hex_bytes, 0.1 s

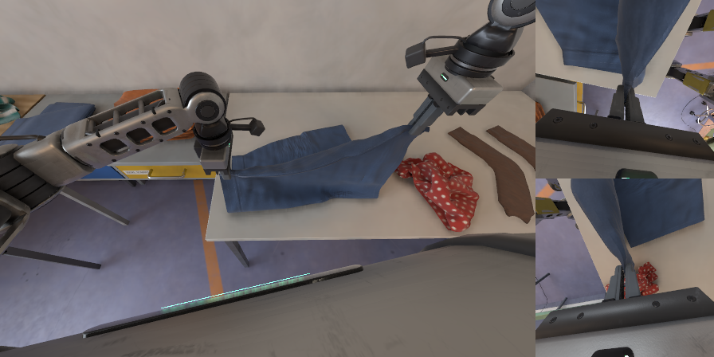R 316 272 305, 0 100 0, -1 0 100, 5. L -104 386 264, -1 100 0, 1 0 -100, 5. Base. Head -12 57. Camera 1329, 0 84 54, 100 0 0

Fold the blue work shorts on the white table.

80887F813800800800FB07FC7B380E800800800F69800800800800800
